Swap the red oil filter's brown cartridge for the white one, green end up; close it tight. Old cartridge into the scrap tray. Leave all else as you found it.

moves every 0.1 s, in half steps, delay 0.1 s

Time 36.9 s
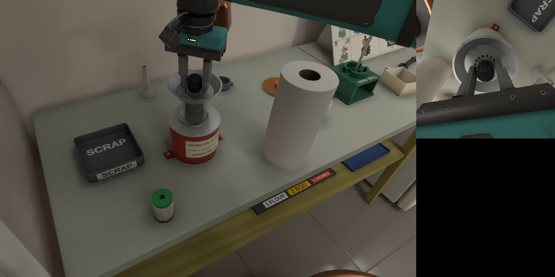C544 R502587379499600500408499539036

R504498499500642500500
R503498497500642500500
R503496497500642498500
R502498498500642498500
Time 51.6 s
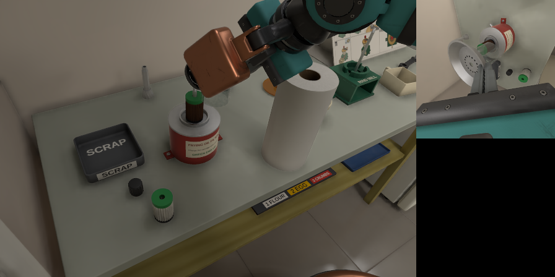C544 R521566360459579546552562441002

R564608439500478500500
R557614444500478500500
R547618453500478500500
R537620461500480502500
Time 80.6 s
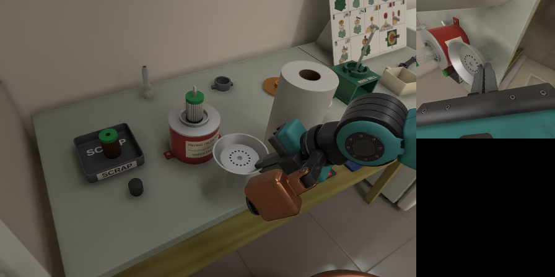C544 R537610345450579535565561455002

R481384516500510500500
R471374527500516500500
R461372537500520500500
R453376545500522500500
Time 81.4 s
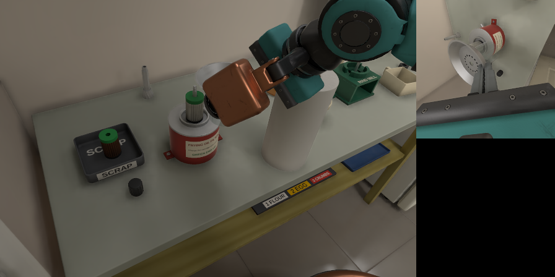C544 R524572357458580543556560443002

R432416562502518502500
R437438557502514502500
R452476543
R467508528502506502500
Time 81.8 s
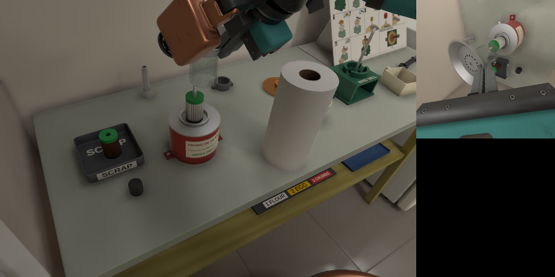C544 R512558367463579548549561438002

R485526514
R495526505
R500516500
hold
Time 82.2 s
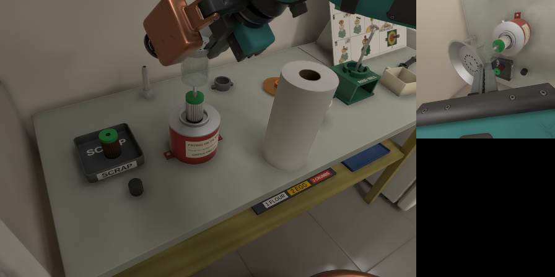C544 R509562370463579549548561437002

R502500498
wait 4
R503496497
R505496497
hold
hold
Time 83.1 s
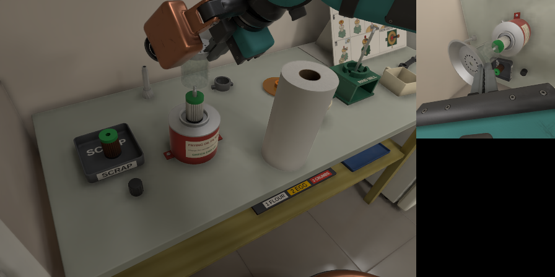C544 R509563370463579549548561437002

hold
R501502496502500502500
R499510496
R501526496
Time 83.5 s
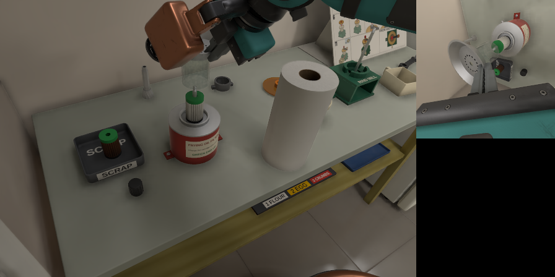C544 R509563370463579549548562437002

R502544498
R502556498
R502560498
R502562498
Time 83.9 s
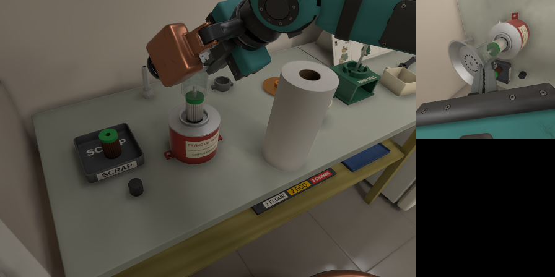C544 R509571370463578550547562438002

R502562498
R503560497
R503556497
R503546497
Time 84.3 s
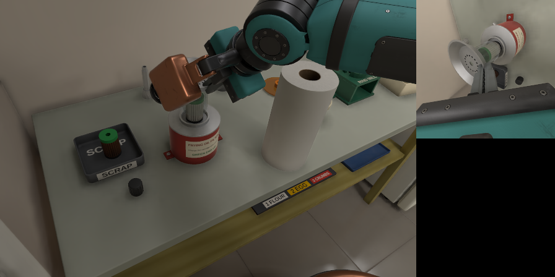C544 R509582370463578550547562438002

R502536498
R502522498
hold
hold
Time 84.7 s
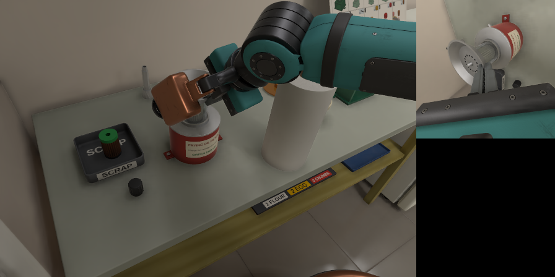C544 R509588370463578550547562438002

hold
R502500498500500500519
hold
hold
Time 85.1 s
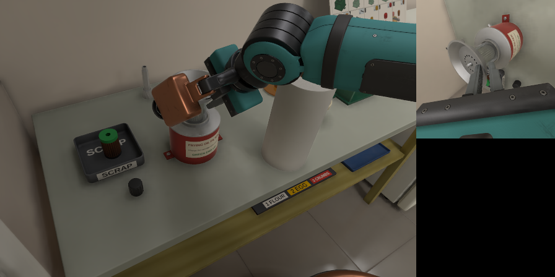C544 R509588369463578550547562438021

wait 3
R507486492
R513472483500500500526
R522450471500498498500
R526436461
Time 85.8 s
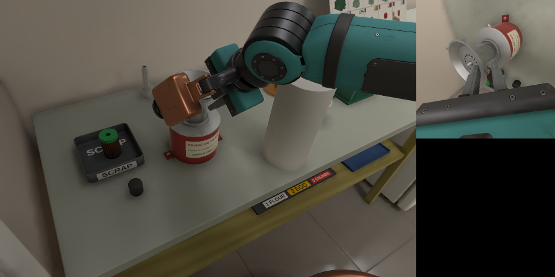C544 R510587369463578550547562438033

R519434465497496495500
R504448471496494491500
R472482473492490483500
R442522468487484476500
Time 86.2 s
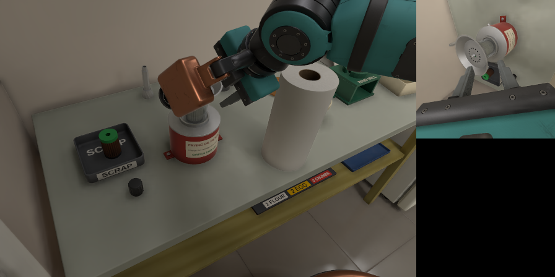C544 R513577363464580548550560438047

R416554461481476469500
R400574454476470464500
R395584451473468463500
R395588449471466461500
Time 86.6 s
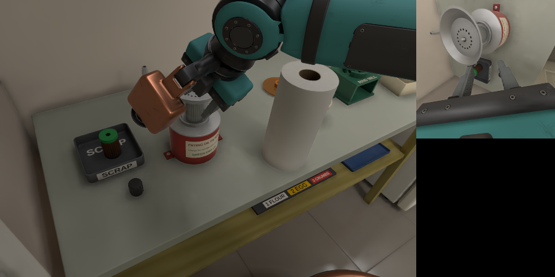C544 R501584357473589537566545440047

R399592451469464464500
R403596452468464466500
R412602456467464470500
R422604460470468474500
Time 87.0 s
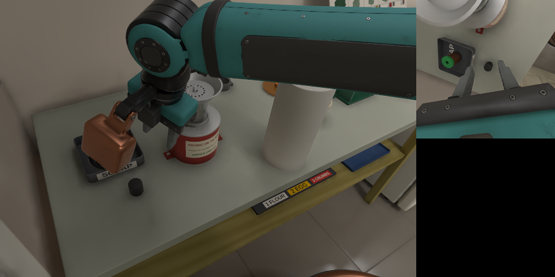C544 R484599349488598517585519451047

R442600470475476481500
R463586480485486489500
R483564487491494496500
R494540493
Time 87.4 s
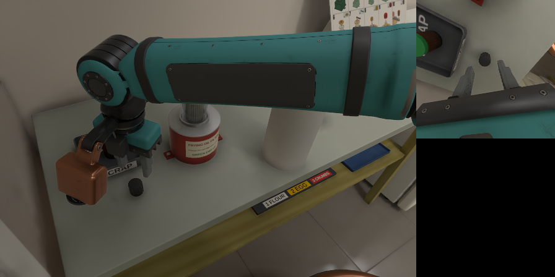C544 R473615344499600502593502462047

R499520496
hold
hold
hold
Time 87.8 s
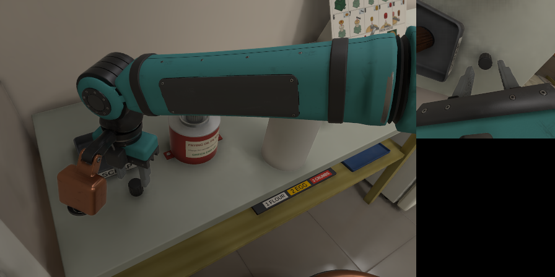C544 R472622343500600500593500464047

hold
R502516500
R502532500
R502544500
R502540500502498500500
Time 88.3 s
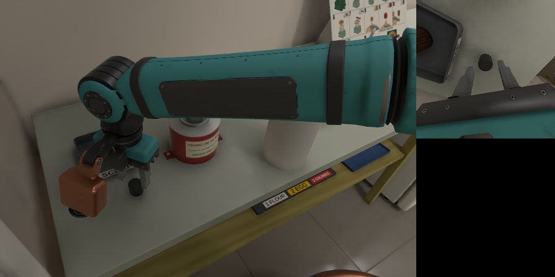C544 R471625343500600500593500464047

R502530500
R502520500
R502510500
hold
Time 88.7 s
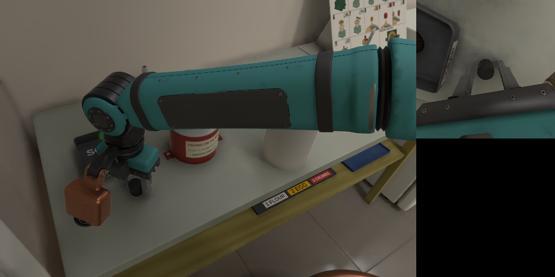C544 R471631343500600500594500465047

hold
R502498498500500500460
R502498498500500500460
R502496498500500500461
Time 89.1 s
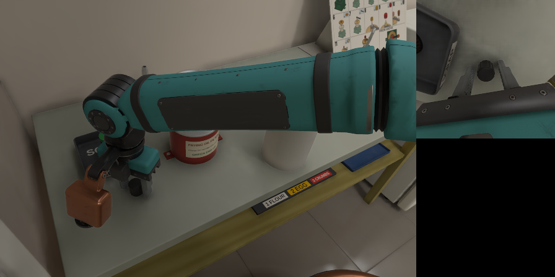C544 R471632343500600500594500465047

hold
hold
hold
R502486498
R502468500
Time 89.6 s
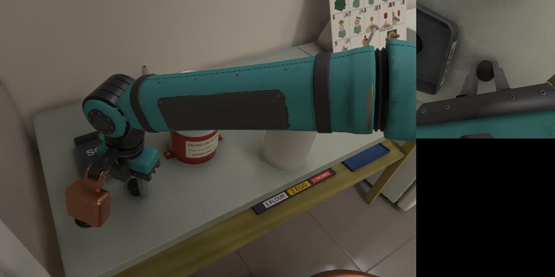C544 R471632343500600500594500465028

R502438500500496502500
R504410501500488502500
R507386505500474500500
R512372510500460500500
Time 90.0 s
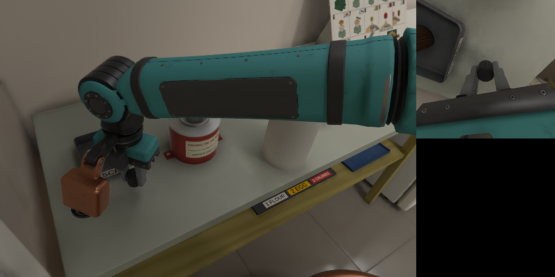C544 R472621343500600500595501468028

R518366517500450500500
R524366523500444500500
R532372534502440500500
R542380544502440498500
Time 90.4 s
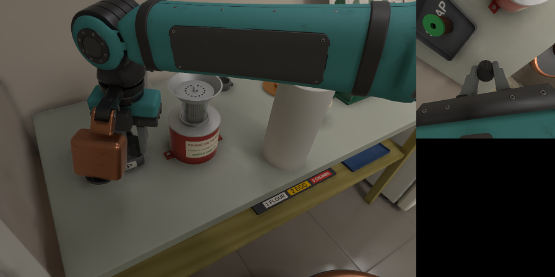C544 R474602346499600500600501493028

R556396559502438498500
R567412573502440500500
R578434583502440500500
R585452590502440500500
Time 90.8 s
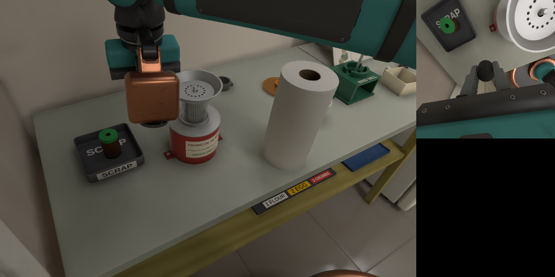C544 R483582357499600500594501533028

R587470596502446498500
R586484594502454498500
R572502578502468498500
R556516557502482500500
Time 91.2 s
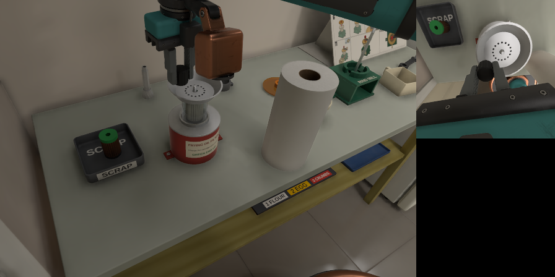C544 R497577373500600500580500560028

R532524532502492500500
R516524515
hold
hold
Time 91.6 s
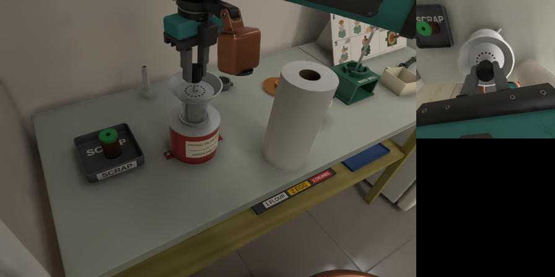C544 R502581379500600501576500565028

hold
hold
R503504497
R503510497
R503518497
